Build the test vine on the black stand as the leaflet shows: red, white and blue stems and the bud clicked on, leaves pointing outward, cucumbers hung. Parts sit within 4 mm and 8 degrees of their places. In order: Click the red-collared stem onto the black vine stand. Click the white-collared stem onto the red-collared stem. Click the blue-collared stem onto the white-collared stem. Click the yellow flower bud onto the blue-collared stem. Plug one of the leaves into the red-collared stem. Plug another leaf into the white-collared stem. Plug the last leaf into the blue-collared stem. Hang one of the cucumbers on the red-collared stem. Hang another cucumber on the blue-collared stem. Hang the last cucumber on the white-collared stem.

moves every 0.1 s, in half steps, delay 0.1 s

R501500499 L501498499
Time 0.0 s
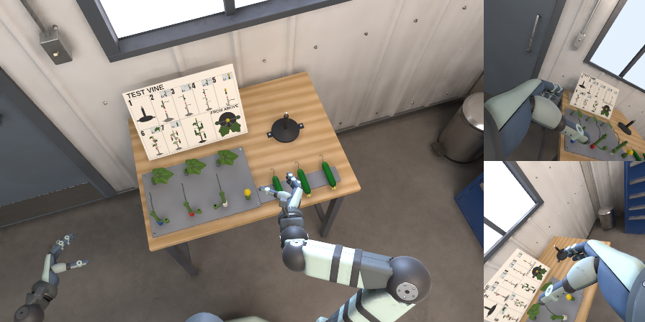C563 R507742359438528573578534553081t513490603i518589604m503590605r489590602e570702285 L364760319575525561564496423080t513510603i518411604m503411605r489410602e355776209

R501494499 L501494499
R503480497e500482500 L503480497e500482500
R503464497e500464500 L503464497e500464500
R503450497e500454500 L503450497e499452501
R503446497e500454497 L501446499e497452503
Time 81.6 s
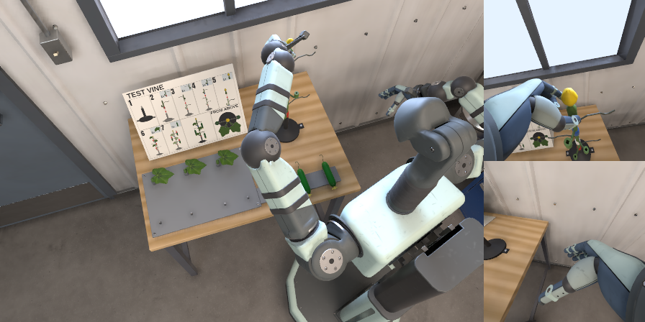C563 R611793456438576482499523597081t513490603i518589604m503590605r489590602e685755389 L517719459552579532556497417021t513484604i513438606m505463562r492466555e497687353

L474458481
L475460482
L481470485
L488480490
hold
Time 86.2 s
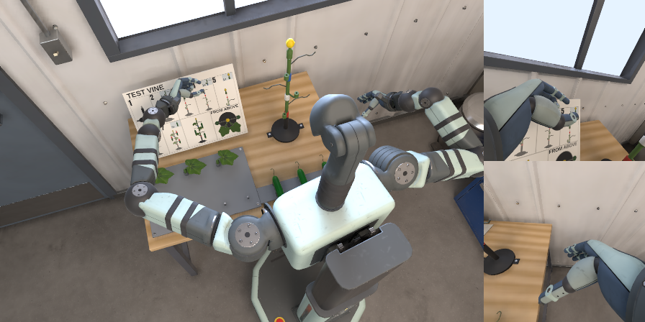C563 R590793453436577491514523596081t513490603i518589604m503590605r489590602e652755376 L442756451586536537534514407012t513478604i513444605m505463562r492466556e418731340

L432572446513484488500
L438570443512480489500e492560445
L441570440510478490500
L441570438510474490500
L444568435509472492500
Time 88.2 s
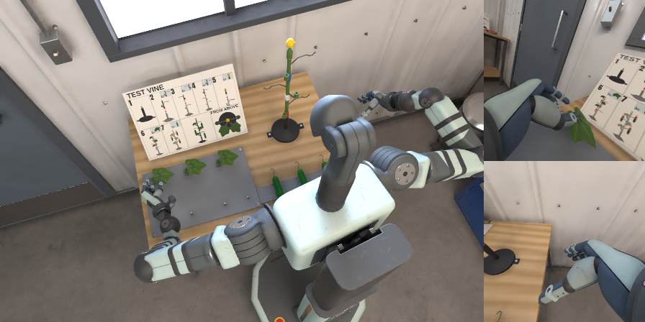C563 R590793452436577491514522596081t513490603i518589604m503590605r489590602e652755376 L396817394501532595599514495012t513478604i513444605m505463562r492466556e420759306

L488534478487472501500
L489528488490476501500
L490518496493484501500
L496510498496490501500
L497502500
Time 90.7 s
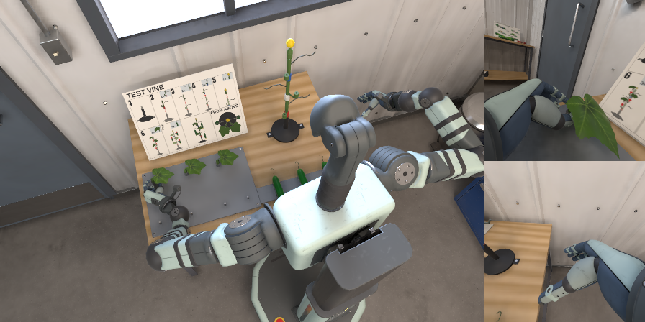C563 R590793453436577491514522596081t513490603i518589604m503590605r489590602e652755376 L391829401482540590598517512012t513478604i513444605m505463562r492466556e424769316

L500500503
L500500500
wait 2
Lt500498500i500502500
Lt500496500i500504500
hold
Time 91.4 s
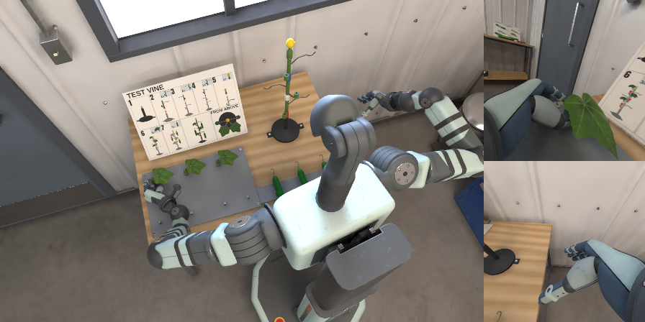C563 R590793452436577491514523596081t513490603i518589604m503590605r489590602e652755376 L391829402482540590598516512009t513476604i513445605m505463562r492466556e424769317

Lt500497500i500504500
Lt499497500i500504500
Li500505500
Lt500497501i500499500
Lt500497501
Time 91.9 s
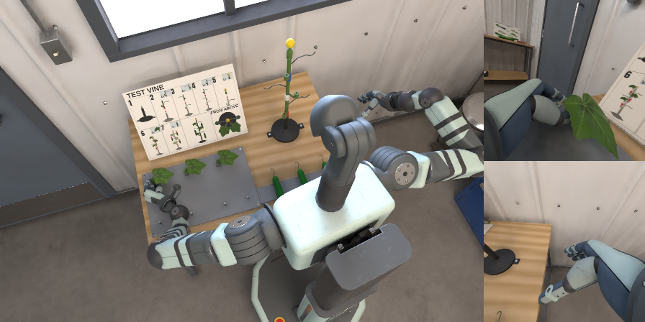C563 R590793452436577491514522596081t513490603i518589604m503590605r489590602e652755376 L391829402482540590598516512004t512472604i513449606m505463562r492466556e424769317

Lt500496500
Lt500494500
Lt500497499i500503499
Lt501494498i501509498m500500499r500500498
Lt501491496i502513496m500500497
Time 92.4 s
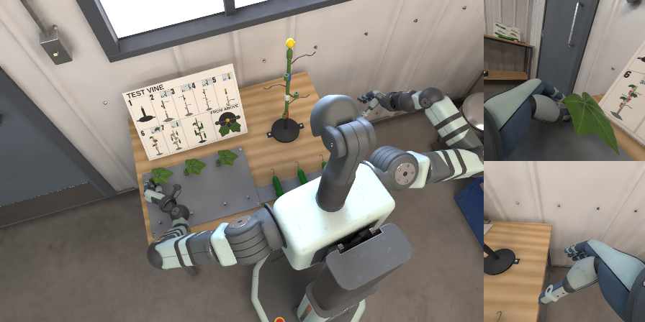C563 R590793453436577491514522596081t513490603i518589604m503590605r489590602e652755376 L391829402482540590598516512001t513469605i513448605m505463562r492466555e424769317

Lt501490496i502511496r500500497
Li501510497m500500497
Lt501489497m500500497r500500498
Lr500500498
hold
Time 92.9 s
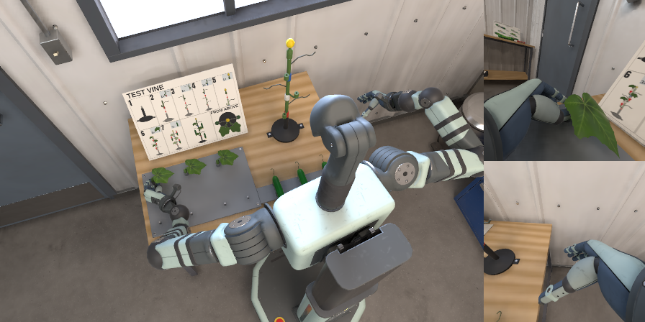C563 R590793453436577491514522596081t513490603i518589604m503590605r489590602e652755376 L391829402482540590598516512000t513469605i513449605m505463557r492466552e424769317

Lm500500498r500500498
Lr500501500
hold
hold
Lr500501501
hold
Lr500501501
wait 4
L500494500
L501490499
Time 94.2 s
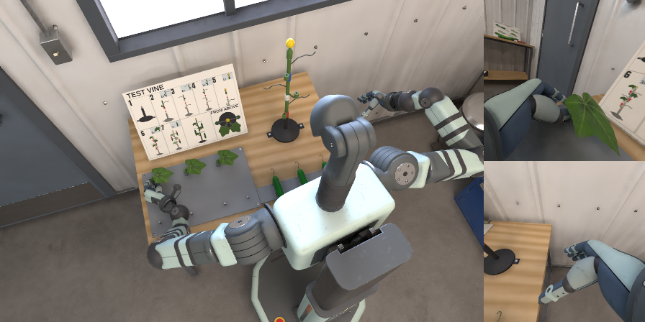C563 R590793453436577491514522596081t513490603i518589604m503590605r489590602e652755376 L391829402482540590598516512000t513469605i513449605m505463556r492469552e424769317

L500480497
L501472499
L504464502499504501500
L510458504499510501500
L520452509497520500500
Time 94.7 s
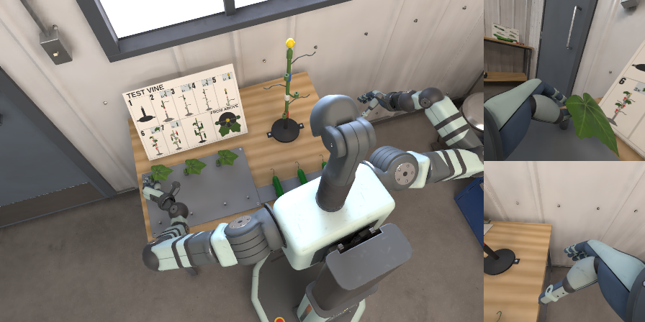C563 R590793453436577491514522596081t513490603i518589604m503590605r489590602e652755376 L392821402485541590598517509000t513469605i513449605m505463556r492469552e421764314

L532450514496526498500e484458466
L543450519494532497500
L552454523494536497500
L555456525494538497500
L559462527493538496500
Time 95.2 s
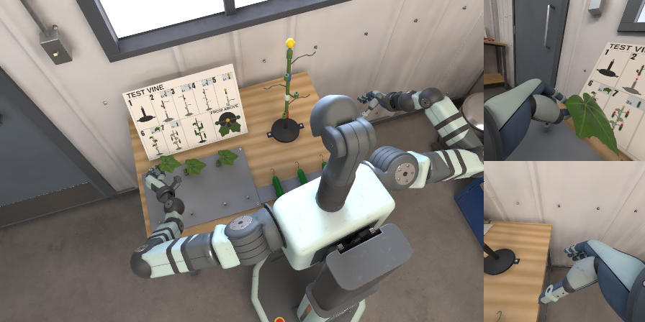C563 R590793452436577491514523596081t513490603i518589604m503590605r489590602e652755376 L404809408511545589597515480000t513469605i513449605m505463556r492469552e418753307

L562466527493538496500
L564468527494538497500
L567470527494538497500
L567470527494538497500
L570472527496540496500
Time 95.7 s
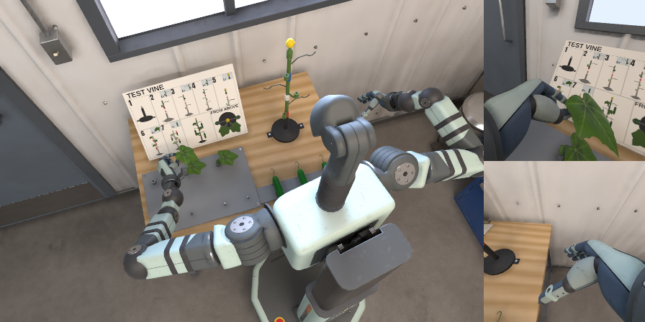C563 R590793452436577491514522596081t513490603i518589604m503590605r489590602e652755376 L424801416544549575583509445000t513469605i513449605m505463556r492469552e416747306

L571474529496540496500
L573476530496538496500e498500524
L574476529496538496500
L577478529496538496500
L577476529497538497500
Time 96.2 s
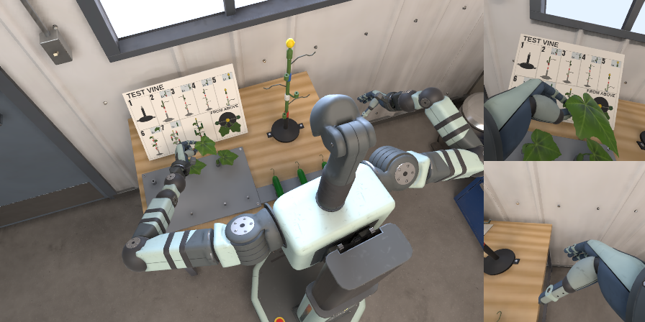C563 R590793453436577491514522596081t513490603i518589604m503590605r489590602e652755376 L442796423567549556562504422000t512469605i513449605m505463556r492469552e415746313

L579478527499538496500
L579480527497538494500
L580480529497538494500
L583480529499538496500e510506562
L581480528499536496500
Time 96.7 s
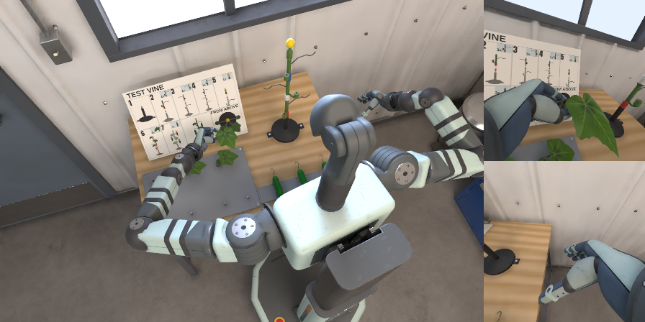C563 R590793453436577491514522596081t513490603i518589604m503590605r489590602e652755376 L464790430584547528532500405000t512469605i513449605m505463556r492469552e416746328

L583482526499536496500
L584480528500538494500
L584482528500538494500
L584482528500538494500
L586484526500538494500
